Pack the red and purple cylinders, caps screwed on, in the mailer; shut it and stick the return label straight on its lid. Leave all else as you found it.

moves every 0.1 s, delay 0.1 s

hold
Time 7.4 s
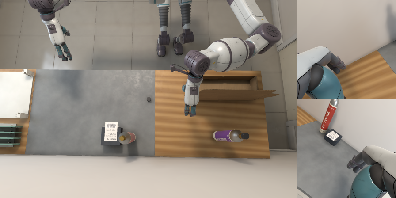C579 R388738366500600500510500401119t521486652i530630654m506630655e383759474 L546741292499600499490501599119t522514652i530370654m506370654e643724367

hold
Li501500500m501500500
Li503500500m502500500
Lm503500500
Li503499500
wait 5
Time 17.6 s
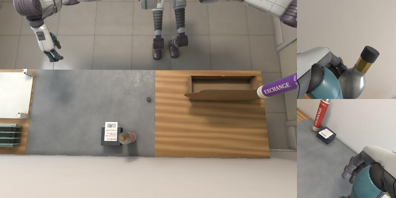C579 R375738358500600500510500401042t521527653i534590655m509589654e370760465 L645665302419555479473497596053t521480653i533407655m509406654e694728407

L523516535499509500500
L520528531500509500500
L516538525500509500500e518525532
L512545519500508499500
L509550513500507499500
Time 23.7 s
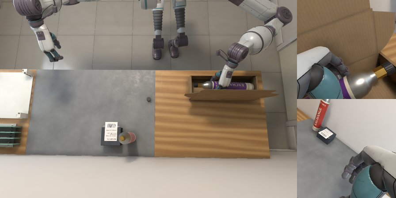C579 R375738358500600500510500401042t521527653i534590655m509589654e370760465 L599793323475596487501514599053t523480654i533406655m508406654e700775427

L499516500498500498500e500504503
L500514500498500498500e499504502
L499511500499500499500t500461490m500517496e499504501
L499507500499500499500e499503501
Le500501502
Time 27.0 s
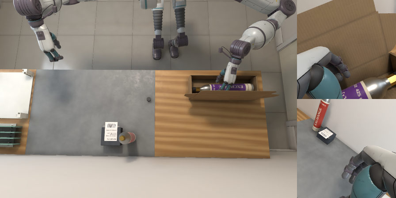C579 R375738358500600500510500401042t521527653i534590655m509589654e370759465 L611789323477591465501536593061t521482653i534402654m509400654e708769445

L543499502486500500500e515468550
L535499500485499500500
L523498497484499500500
L512499494483499499500
L505499492482498499500
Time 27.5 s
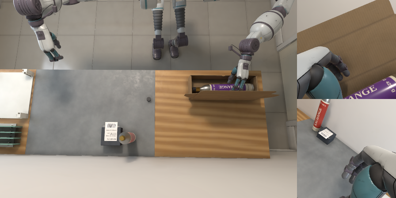C579 R375738358500600500510500401042t521527653i534590655m509589654e370759465 L627787321478578441501561579067t521486653i534399654m509398654e712759464

L501500491482498499500
L499500490482498499500
L499499491484498499500
L499498493488499500500e495522499
L500493498492499500500
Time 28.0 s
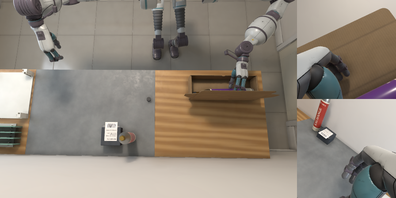C579 R375738358500600500510500401042t521527653i534590655m509589654e370759465 L627785316481559421501580560067t521486653i534399654m509398654e710770464

L500484503
L500480506
L500481506
L500487504
L500494502
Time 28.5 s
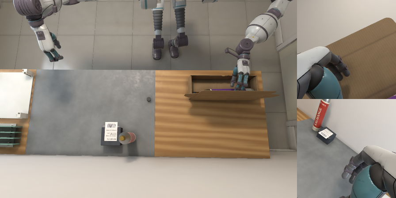C579 R375738358500600500510500401042t521527653i534590655m509589654e370759465 L627777319482556419501582557067t521486653i534399654m509398654e711766466

hold
hold
hold
hold
R505503498 L498494501501500501500t500501500i500499500m500499500
R511506495 L496487503501500502500t500504500i500495500m500496500
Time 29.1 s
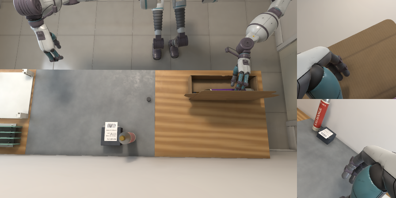C579 R376738357500600500510500401042t521527653i534590655m509589654e370759465 L627776319482556420500582557067t521486653i534399654m509398654e711765466

R520510491500501500500 L492476505502500503500t500507500i500492500m500492500
R528514487 L488467506504500505500t500508500i500491500m500492500
R536518484500501500500 L482458506506500506500
R540521482500501500500 L477455504506499507500e498499477
R543522480500501500500 L471455502506499508500
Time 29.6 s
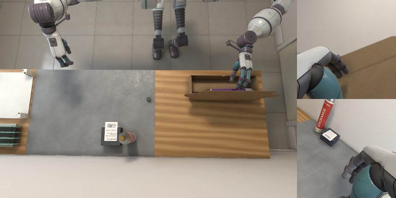C579 R392746351499600500508500400042t521527653i534590655m509589654e370759464 L619758322477560424492577563085t521494653i534389654m509389654e712762460

R544522480500501500500 L467458499506500508500
R544522480 L463462495507500508500
R543522480499501499500 L460466491507500508500e478519432
R543522480499502499500 L456470487506500507500e472515427
R543523480 L454474485506500507500e466511426
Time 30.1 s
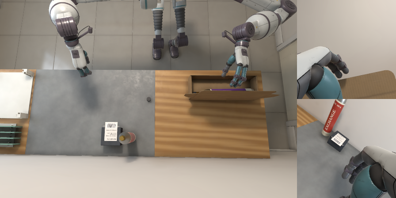C579 R415757341499600501506501400042t521527653i534590655m509589654e369754458 L599738319468565431481567572085t521495653i534389654m509389654e702771429

R544522480 L452479483506500507500e463508429
R544522481499501499500 L452482481506500507500e458505432
R544522481 L452485479505500507500e456503438
R543522480499501500500 L452488478505500507500e455501445
R543522480500502500500 L452491477505500507500e454499450
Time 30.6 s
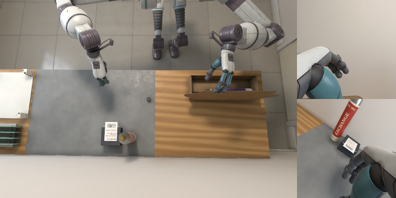C579 R438769331499600501504501400042t521527653i534590655m509589654e370744445 L573730309458567439473555579085t521495653i534389654m509389654e680773394

R544522480 L452492476505501507500e454498455
R544522480499501499500 L452495474505501506500e454499460
R544522480 L452496474504500506500e453499464
R544522480499501500500 L452498473504500506500e453499468
R544522480499502500500 L453500473505501507500e456500473
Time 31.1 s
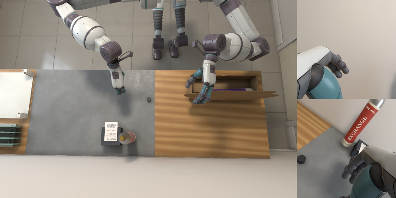C579 R461781321499600501502501400042t521527653i534590655m509589654e375731424 L547727295450568446469544584085t521495653i534389654m509389654e656772373

R544521479e519484454 L454500471505501507500e456499476
R544522480 L455501471504500507500e457500479
R544522480499501500500 L454503470504500506500
R543521480499502499500 L455504470504501506500
R539519482 L456504469505501507500e456499485
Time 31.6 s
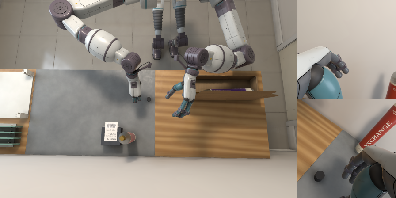C579 R484792311499600501499501400042t521527653i534590655m509589654e387723399 L522728280441567454466531589085t521495653i534389654m509389654e632771361

R533516485 L457504468505501508500e458498487
R524512489499501500500 L456504468505501508500e458497489
R515508493 L457506467505501508500e457497491
R507503496 L459505465506501508500e456494492
L461504464507501509500e457493494
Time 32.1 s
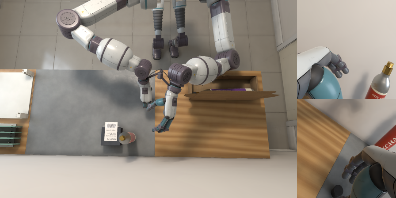C579 R495798306499600501498501400042t521527653i534590655m509589654e396721387 L499730262432563464465516593085t521495653i534389654m509389654e609768355

R500500500 L466503467507501509500e462491495
L473503471506501508500e473487496
L483502477505501507500e486485497
R501499500 L491499484503501505500e494487498
L498499492501500503500e499494499
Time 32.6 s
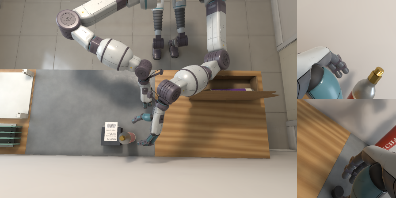C579 R495798306499600500498500400042t521527653i534590655m509589654e396721387 L485731250423558473468501595085t521495653i534389654m509389654e595760352

hold
hold
hold
hold
hold
L501500499
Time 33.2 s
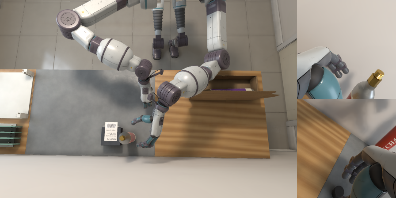C579 R495798306499600500498500400042t521527653i534590655m509589654e396721387 L485731249423557473467501594085t521495653i534389654m509389654e596760352

hold
hold
hold
R500505500t500505500i500496500m500497500 L497503499t500494500i500505500m500504500e499497499
R501510501t500506500i500495500m500495500 L492507497t500492500i500506500m500505500e500494499
R501516501t500506500i500495500 L487511495i500506500m500505500e497490498
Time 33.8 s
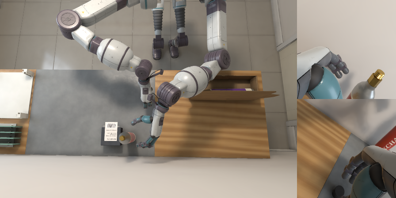C579 R495800306499600500498500400036t521530653i534587655m509587654e396722387 L484732248422557473467501595078t521491653i534393654m509392654e596759352

R501518501500499499500t500505500i500495500m500495500 L484513494t500494500i500506500m500505500e497487498
R500516500t500504500i500495500m500495500 L482512494t500495500i500506500m500505500e497485499
R500511501500500500500t500504500i500495500m500495500 L482513494i500505500m500505500e495485499
R500506501t500504500i500495500m500495500 L482513494t500496500i500505500m500505500e492485499
Rt500505500i500495500m500495500 L483514494t500496500i500505500m500505500e491486499
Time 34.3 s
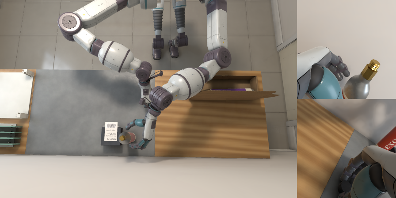C579 R496806306500600501499501400023t521536653i534580655m509579654e396724386 L474739245422557473468501595063t522483653i534401654m509399654e593752351

Rt500499500i499500500m500495500 L487511494i500505500m500505500e492488499
Rm500495500 L490508496t500497500i500505500m500505500e494491499
Rm500495500 L495504498t500501500i500500501m500505500
Rt501509498i500494499m500498499 L498502499i500499500m500505500
R500502500t502523493i499487497m500493496 Lt500494500i500503500m500502500
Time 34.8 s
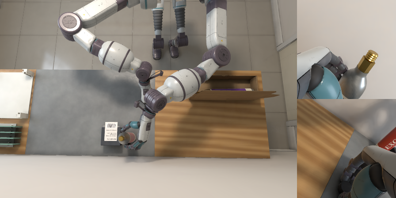C579 R496806306500600500499500400020t521536653i533579655m509574655e396724386 L470742243422557473467501595058t521483653i534404655m509406655e590748351

Rt504536487i498481494m499487493 Lt501478497i499510498m500508498
R500500500t505538485i497481493m499485492 Lt503464493i499517497m499514496
R500496500i497481493 Lt503462491i498518497m499517495
R500490500i496480493 Lt503461490i498520496m499519494
R500483500t506535486
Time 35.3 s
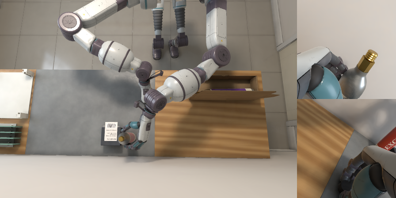C579 R496805306500600500499500400016t520540653i535578655m509574654e396723386 L470742243422557473467501595053t522479653i533405655m509406654e590748351

R500476500t505529489i497483494m499488494 L500497500e502494500
R500469499t505525491i498485495m499490495 L500493500e503488500
R500464500e498489505 L503487502e507480499
R500460500e499489505 L508479506500501500500e515474500
R501462501 L517473512500503501500e526474500
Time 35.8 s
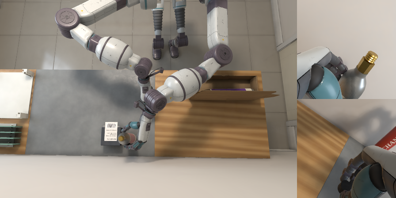C579 R495789306500600500499500400016t521540653i535579655m509573653e395718389 L471739244422557473468501595053t519479653i533406655m508406654e593741351

R501466501 L526471518501504501500e535479501
R501476501 L535472523501505500500e543488503
R501484500 L539473527501507500500e548494505
L540475530501508500500t507462490e550495507
R500498500 L539475532501508500500e546499508
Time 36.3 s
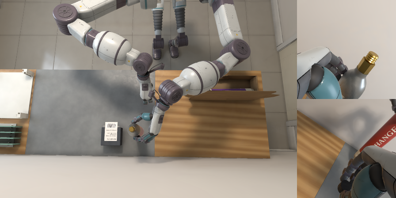C579 R496777306500600500499500400016t521540653i535579655m509573653e395714390 L487726256420557481476500597053t519479653i533406655m508406654e615735353

L538474533500508500500e543504509
L537473534500509500500e541503511
L537475535501509500500e540500512
R501499501 L536474536501509501500e540497514
L536476537501508500500e537497514
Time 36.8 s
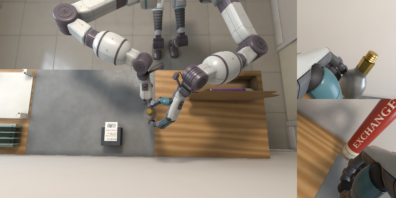C579 R496777306500600501499501400016t521540653i535579655m509573653e395714390 L506714275418557492490499599053t520479653i533406655m508406654e637735359

L535474538501508500500e535497515
L534476538500509500500e534498516
L534477538500509501500e533497517
L535477539501509501500e533501518
L536479539501510500500e532501519
